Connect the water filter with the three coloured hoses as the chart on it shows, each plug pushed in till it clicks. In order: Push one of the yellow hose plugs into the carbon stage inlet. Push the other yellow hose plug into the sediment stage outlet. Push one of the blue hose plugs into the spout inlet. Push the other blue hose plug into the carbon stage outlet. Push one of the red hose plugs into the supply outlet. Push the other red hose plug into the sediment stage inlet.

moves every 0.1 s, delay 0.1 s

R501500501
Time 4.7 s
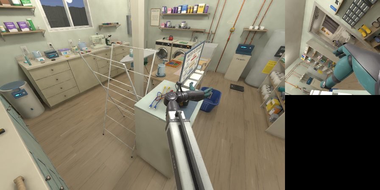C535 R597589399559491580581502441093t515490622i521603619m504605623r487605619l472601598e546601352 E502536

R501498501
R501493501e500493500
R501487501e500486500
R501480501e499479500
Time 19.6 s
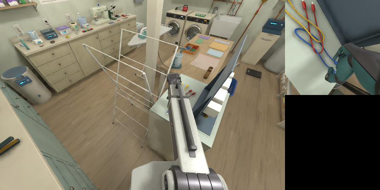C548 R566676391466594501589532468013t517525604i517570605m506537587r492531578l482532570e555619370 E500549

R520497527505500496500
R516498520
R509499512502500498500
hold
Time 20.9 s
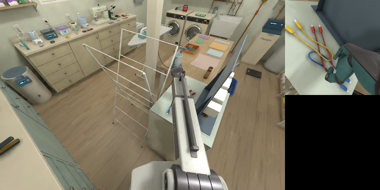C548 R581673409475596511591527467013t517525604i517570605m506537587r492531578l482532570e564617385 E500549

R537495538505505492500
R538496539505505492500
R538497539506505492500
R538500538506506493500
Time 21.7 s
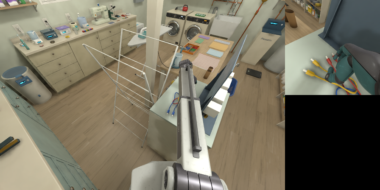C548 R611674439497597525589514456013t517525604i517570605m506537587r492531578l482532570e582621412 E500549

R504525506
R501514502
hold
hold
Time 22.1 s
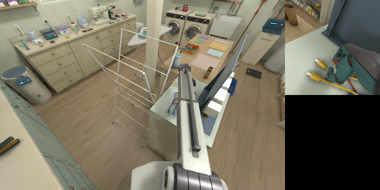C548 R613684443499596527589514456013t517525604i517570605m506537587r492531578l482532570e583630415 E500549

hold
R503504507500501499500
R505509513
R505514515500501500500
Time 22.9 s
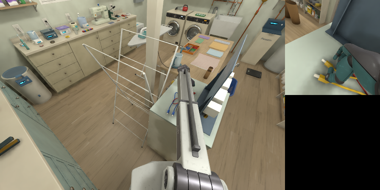C548 R615690449500596527588513454013t517525604i517570605m506537587r492531578l482532570e585636421 E500549

R501507502t501502500i500498500
R504504498t500502499i500498499m500500499
R507503495t501508497i501493497m500498497r500499497l501499498
R508502494t500502500i500498500m500499500r499500500l500500501
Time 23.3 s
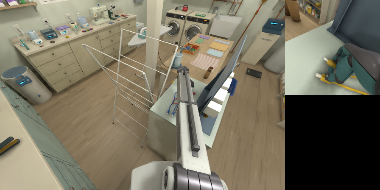C548 R616694449500596527588513454011t517527604i517568605m506537587r492531578l482532570e585639421 E500549

R508503495t500503499i500496499m499500500r499500500l500500501
R505508497t501509497i502490496m500499497r500499497l501500498
R502513499t500498501i500500501m500501501r501500500l501501501
R500514500t500497501i500501501r500501501
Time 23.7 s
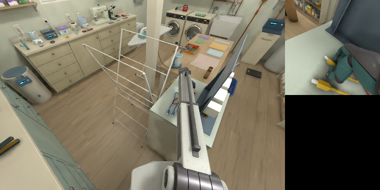C548 R619695447500596527588513455001t518533602i519562603m506535585r491530576l481532569e588640420 E500549

R500514500t500502500i500498500m500500501r500501501l501500501
Rt501505499i501495498m500499497r500501499l501500499
Rt501506498i501494498m500498496r501501498l502500498
Rt500506498i501494498m500499496l502500498
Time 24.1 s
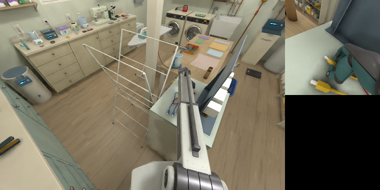C548 R619696448500597524588511454000t518533603i519561603m506535585r491529575l481531568e588641422 E500549

Rt500507497i501493497r501501499
Rt500508498i501493497m500500498r500502499l501500499
Rt500508497i501492496m500500498
Rm500499498r500502500
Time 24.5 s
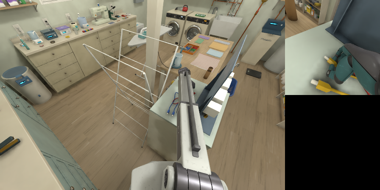C548 R619696448500597524588511454000t518534603i519560603m506534581r492528571l482531565e588641422 E500549

Rt501509496i502491496r500502500l502500500
R501510499
R503505498t500510495i502490495m500500499r500501499l502500500
R506500497
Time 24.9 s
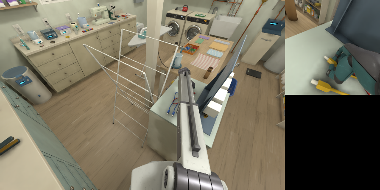C548 R619696448500597525588511454000t519535603i519560603m507534579r491528570l482531564e588641421 E500549

R508499497t500511494i501488493m500500498l501501500
R508500497t501508496i501491495m500500499l501500500
Rt501503498i501498499m500500501
Rt500500499i500501500r500499500l500499500
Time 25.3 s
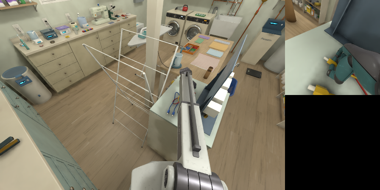C548 R621695446500597526588513454000t518535604i519559603m507534578r492529570l482531563e590640419 E500549

Rt500499499i500502500m500500501
Rt500498500i500501500
Rt500498500i500501501
Rt500496500i500503501r500501500
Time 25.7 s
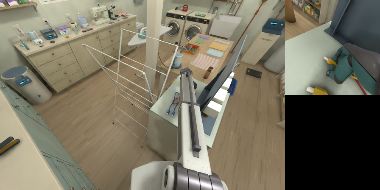C548 R622695446500596527588513454000t518534604i519561603m507534579r492528570l482530563e590640418 E500549

Rt500495501i500507502m500501502r500501502l500501502
Rt499496500i499505501m500501503r500501504l500502505
Rm500502506r499501505l501502505
Rm500502505r499502505l501501504
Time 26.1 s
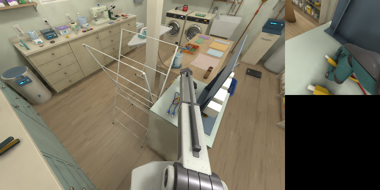C548 R621695446500596527588513454007t518529604i519567605m507534581r492529572l481531565e590640418 E500549

R501507500m500501504r499503505l501501503
R501513500t500502500i500498500r500503505l501501503
R500514501i500498499r500502503
R500515501t501507498i501492497m500499498r500501500l501500499
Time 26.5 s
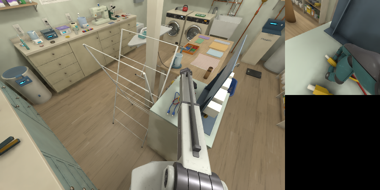C548 R622695446500597526588512454008t517528604i518567605m507536586r491529575l481532569e590641419 E500549

Rt502515493i503485492m500498496r500500498l502500497
Rt503522488i505480486m500498496r501500497l502500496
Rt503522487i504481486m500498496r501499496l502500496
Rt503523486i504481487m500498496r501499496l502500496
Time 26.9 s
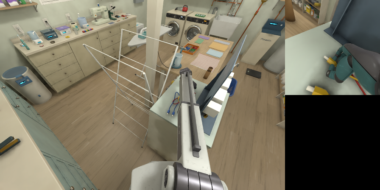C548 R622696446500597524588511454000t518534603i519559601m507534583r491528573l482531566e590641421 E500549

R499513502t503523485m500499496r500500496l501500496
Rm500499496r500500497l501500496
Rm500499496r500500497l501500496
Rm500499496r500500497
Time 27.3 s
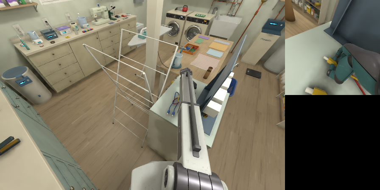C548 R622696446500597524588511455000t518535603i519559602m507532578r492527569l483531560e591641421 E500549

hold
Rm500500497r500501498l500500499
hold
Rt503521487i504483488m500500498
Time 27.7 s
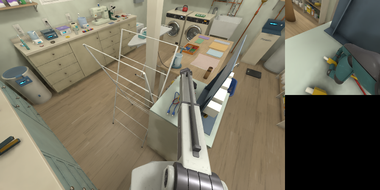C548 R622696446500597525588512455000t518536604i519559602m507532574r492526566l483531557e591641420 E500549

R500508501t501510494i502492495m500500499
R501501500t500499500i500501500m500500501r500500501
R501503500
R500510502
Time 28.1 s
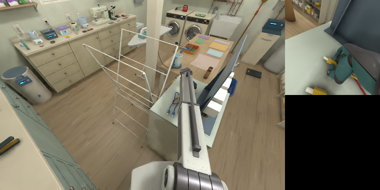C548 R622695446500597525588512455000t518536604i520560602m507532572r491527566l483531557e591641419 E500549

R499512503m500500501
R499513503t500501500i499502503m500502508r500502506l500500507
Rt500505498i500499502m499504512r500505511l499501513
Ri500498501m499503509r500505509l499501510
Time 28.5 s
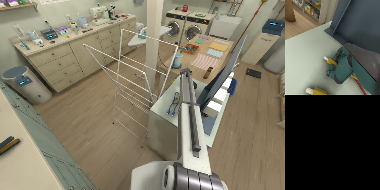C548 R622696446500597525588512455000t518535604i519560602m507532575r491526566l483531558e591641420 E500549

Rm500502503r500504504l500501505
hold
hold
R500504502
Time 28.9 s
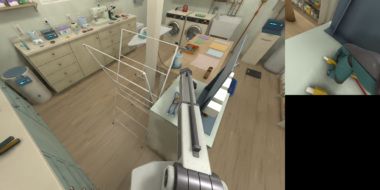C548 R622696447500597524588511454000t518536604i519561603m507535583r492528572l482531566e590641421 E500549

R500496501
R501487500504500500500
R501480498i500496498m500499499r499500500l501500500
R500479498502500499500t501505498i501495498m500499498r500500498l501500499
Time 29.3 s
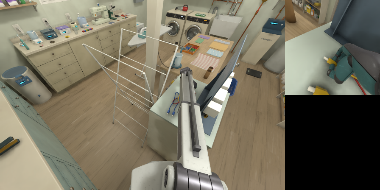C548 R622693446500596526588512454000t518536604i519562604m507535583r492530574l482532567e590638418 E500549

R500482498t501506497m500499497r500500497l501500498
R500490499t501507497i501495498m500499496r500499496l501500497
Rt501508496i501494497m500499496r500499496l501500497
R500500501i501493497m500499496r500499496
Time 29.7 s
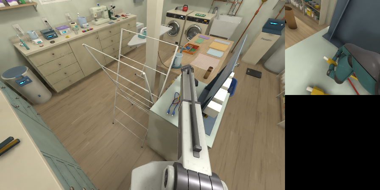C548 R622686445501596528588512454000t518536604i519561604m507534580r492530572l482532565e589633417 E500549

Rt500509495i501493496l501500498
Rt500510494i501492496m500500497r500500497l501500498
hold
Rt501512493m500500497r500500497l501500498
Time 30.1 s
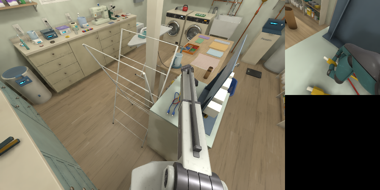C548 R622686445501596528588512454000t517536605i519560603m507533576r492529568l482531562e589633417 E500549

R500502504500499499500i502491495r499500497
R500504510499497498500t502513492i502490495m500499497r499500497l501500498
R500507514498496497500
R500511514497496497500
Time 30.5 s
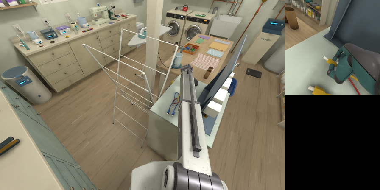C548 R621687447502596528589511456000t518536605i519560603m507533573r492529566l482531559e589634419 E500549

R500514512497497498500t501514491m500500498r500500498l501500499
R500514508499498499500
R500512505500498499500
R500509502
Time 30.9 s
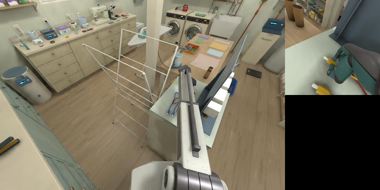C548 R622692452504597524591507460000t518536605i519560603m507533571r492529564l482531558e588639424 E500549

R500506500t501507496i501495498
R500504500t501500500i500500499r500500501l500500501
R500504500t500499500i500501500r500500501l500500501
R500507500r499500500l501500500
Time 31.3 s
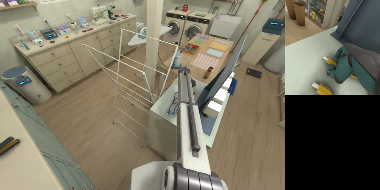C548 R622695452504597525592506461000t518536605i519560604m507533570r492529564l482531558e588641424 E500549

R500509500r500500499l501500500
R500508500
R500508500t499496501i499503502
R500508501t499496501i499504502
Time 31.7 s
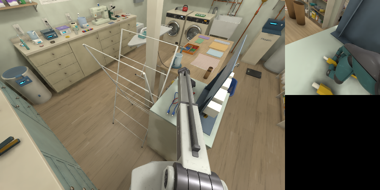C548 R622696453504597525592506461000t519534604i519561603m507533570r492529565l482531558e588643424 E500549

Rt499496501i499504502
Ri499504502
Rt499505498i500498500m499503515r499502512l500501512
Rt500512495i501491497m499502512r499502509l501501509
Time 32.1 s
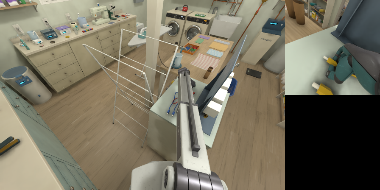C548 R622697452504597525592506461001t518532604i519562603m507533570r492529565l482531558e588643424 E500549

Rt501518491i503485493m500501505r499501502l501500503
Rt502521488i504482489m500499496r500499496l501500496
Rt502523486i504481487l501500496
Rt503524486i505480487m500499496r500499496l501500496
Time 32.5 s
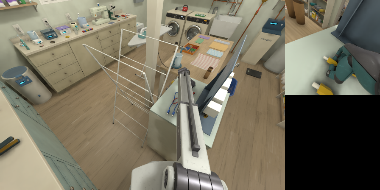C548 R622697452504597525592506461000t518534603i519561602m507534579r492530571l483531564e588643424 E500549

Rm500499496r500499496l501500496
Rm500499496r500499496
Ri505480486m500499496r500500496l501500498
R500500501
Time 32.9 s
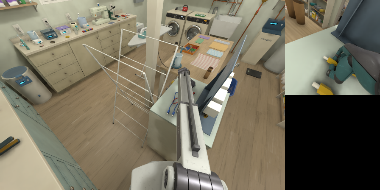C548 R622697453504597525592506461000t518535603i519561602m507532574r492528567l483531559e588643424 E500549

R500491500m500500497r500500497
R501480499
R501471497501500499500t502522485i504482488l500500499
R500466493502501499500t502519487i503485491m500500499r499500497l500500498
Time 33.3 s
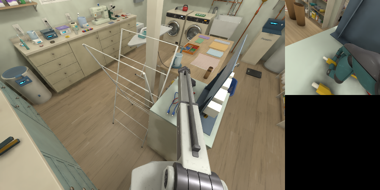C548 R622693452504597525592506461000t518536604i519559602m507532570r492528565l483531557e588639423 E500549

R499461489504501498500t501515489i502489494m500500498l500500498
R499458485505500498500t501512491i502491495
R499458482505500497500t500512491m501500500l501500501
R498460480505500497500t501514490i500490494m500500501r500501500
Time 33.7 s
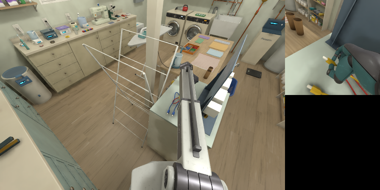C548 R621677448506595530592506461000t519536605i521559603m507532569r492528562l482531555e586626417 E500549

R497461478505501497500t501516488i501487492
R495463475504501498500t502519486i501485490
R494465473504500498500t502521484i502483489l501500501
R493466471504500498500t503523482i504482487
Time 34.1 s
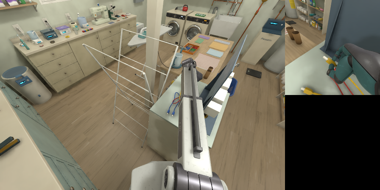C548 R620660439510593536592505460000t519536605i520559603m507532570r492529563l483531556e583613404 E500549

R491467470504500499500t503525479i505480485
R489470468503500499500
R488474467502501499500
R486476466502501499500t503525478
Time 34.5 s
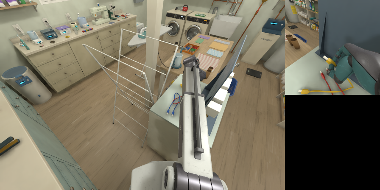C548 R616646426512590542592506461000t519536606i519559603m507532570r492529563l483531556e579603389 E500549

R484478465502500499500
R483480463
R482482463
R481484464499501500500
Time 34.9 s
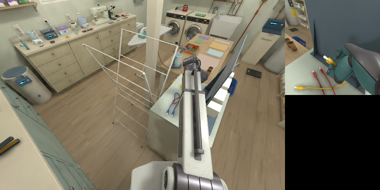C548 R610636411514588545592506461000t519536606i519559603m507532570r492529563l483531556e572596372 E500549

R480485464497501501500
R479486464495501502500
R478486465493501502500
R478484467492501502500
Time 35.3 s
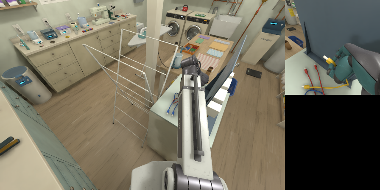C548 R601629395513590542591506460000t519536606i519559603m507532570r492529563l483531556e565590358 E500549

R478482468490500502500
R479479470488498501500
R481474472486495499500
R484471476486492496500
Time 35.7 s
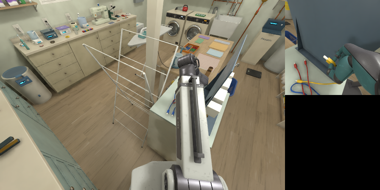C548 R592621380512594531591502460000t520536606i519559603m507532570r492529563l483531556e557583350 E500549

R488469482486490494500
R492470487487489493500
R495473491489490493500
R496477493492491493500
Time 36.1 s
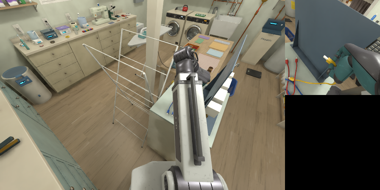C548 R586609370516598515596488473000t520536606i519559603m507532570r492529563l483531556e551574345 E500549

R496481494494493495500
R498488496495495497500
R500495499
hold
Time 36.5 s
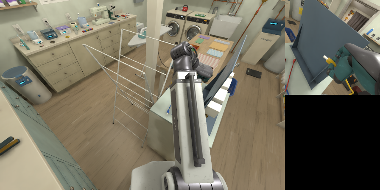C548 R585600367522597507597479485000t520536606i519559603m507532570r492529563l483531556e547570342 E500549

hold
Rt502525477i505480485
hold
R501500502
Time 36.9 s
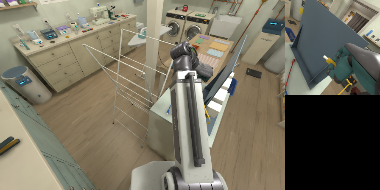C548 R585600367523597507597478486000t520536606i519559603m507532570r492529563l483531556e547570342 E500549

hold
hold
hold
hold
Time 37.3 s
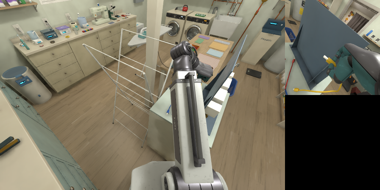C548 R585600367523597507597478486000t520537606i519559603m507532570r492529563l483531556e547570343 E500549

hold
hold
hold
hold
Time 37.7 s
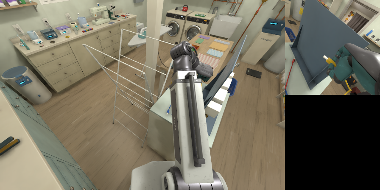C548 R585600367523597507597478486000t520537606i519559603m507532570r492529563l483531556e547570343 E500549

hold
hold
hold
hold
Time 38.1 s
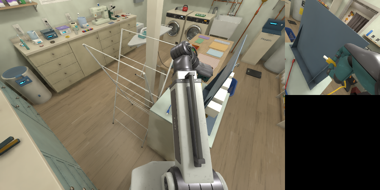C548 R585600367523597507597478486000t520537606i519559603m507532570r492529563l483531556e547570343 E500549

hold
hold
hold
Rt501525476i505480486
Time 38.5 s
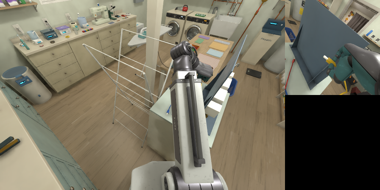C548 R585600367523597507597478486000t520537606i519559603m507532570r492529563l483531556e547570343 E500549

hold
hold
hold
hold
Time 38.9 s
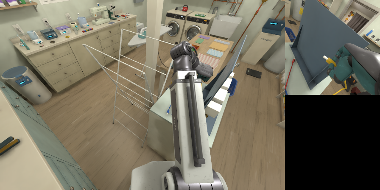C548 R585600367523597507597478486000t519537606i519559604m507532570r492529563l483531556e547570343 E500549

hold
hold
hold
R497498506503498501500
